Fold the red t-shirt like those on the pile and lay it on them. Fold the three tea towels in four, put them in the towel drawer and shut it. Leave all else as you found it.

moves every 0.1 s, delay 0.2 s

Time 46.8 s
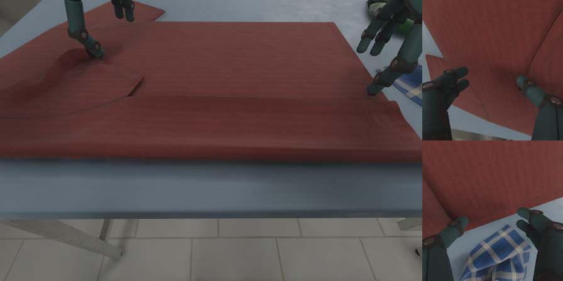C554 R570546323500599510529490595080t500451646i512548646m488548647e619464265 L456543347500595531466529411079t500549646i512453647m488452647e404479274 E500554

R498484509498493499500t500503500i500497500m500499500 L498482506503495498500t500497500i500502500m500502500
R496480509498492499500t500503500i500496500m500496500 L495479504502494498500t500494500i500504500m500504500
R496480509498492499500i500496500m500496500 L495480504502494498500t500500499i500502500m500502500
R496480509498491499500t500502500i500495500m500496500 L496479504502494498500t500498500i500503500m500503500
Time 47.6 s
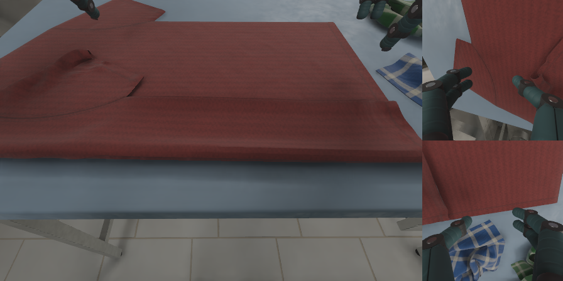C554 R568533331500600505510495599065t500458646i512539647m488541647e613460270 L454529352500592539480538410061t500539645i512461646m488461646e403475275 E500554

Rt500503499i500498499m500498499 L500500500
Rt500499500i500501500 Lm500499500
Rm500502500
hold
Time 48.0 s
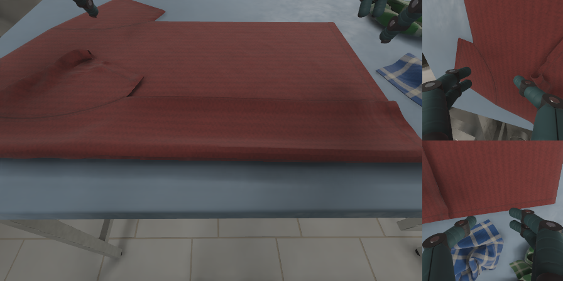C554 R568532331500600505509495599054t500464645i512535646m488536646e613459271 L454529353500592539480538410069t500544645i512457647m488457647e403474275 E500554

L500501500
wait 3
B503500500
B515500500
R500501501 L500501501 B531500501
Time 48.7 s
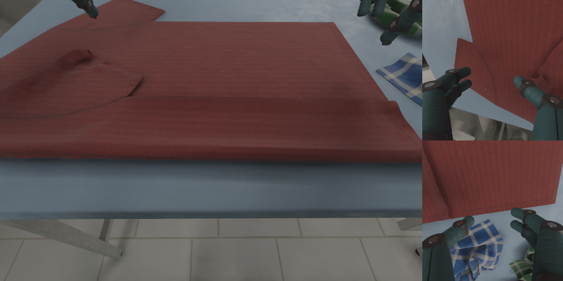C554 R568532331500600505509495599059t500461646i512537647m488538646e613459271 L454529352500592539480538410070t500544645i512457647m488457647e403475275 E500554

R500503504 B543500501
B547500501
B542500501
B529500501
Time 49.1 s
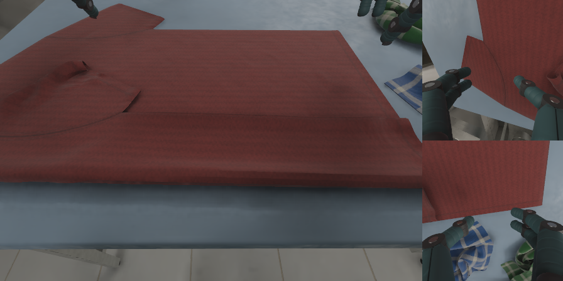C554 R568532331500600505510495599060t500461646i512537647m488538646e613459273 L454529352500592539480538410070t500544645i512457647m488457647e403475278 E500554

B512500501
hold
hold
hold
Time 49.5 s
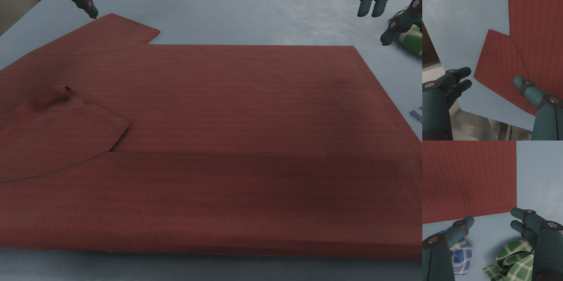C554 R568533331500600504510496599060t500461646i512537647m488538646e613459270 L454529352500592538480538409070t500544645i512457647m488457647e403474274 E500554

hold
hold
hold
hold
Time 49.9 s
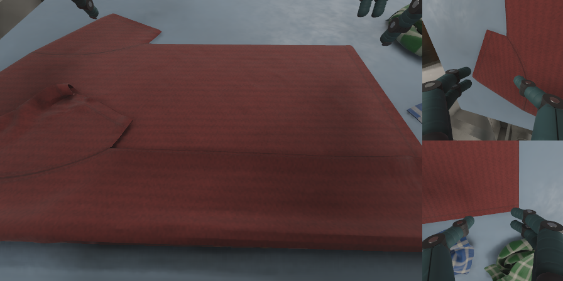C554 R568532331500600505510495599060t500461646i512537647m488538646e613459270 L454529352500592539480538410070t500544645i512457647m488457647e403475275 E500554

hold
hold
R500501502t500501500i500499500m500499500 L499501503500494497500t500499500i500501500m500501500
R500501504500499500500 L497501506500488495500
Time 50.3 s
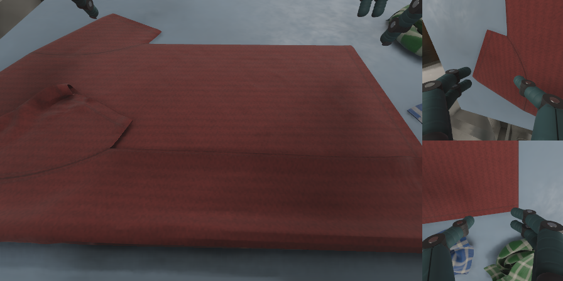C554 R568532331500600505509495599060t500461646i512537647m488538646e613459271 L454529352500592539480538410070t500544645i512457647m488457647e403475275 E500554

R500501505t500504500i500497500m500497500 L497502507501486494500t500495500i500503500m500503500
R500502505499499500500t500502500i500499500m500498500 L497503507501485493500t500498500
R500502505t500504499i500497499m500497500 L496503507501485493500t500495500i500504500m500504500
R501502505t500501500i500499500m500499500 L496503507500486494500t500499500i500502500m500502500
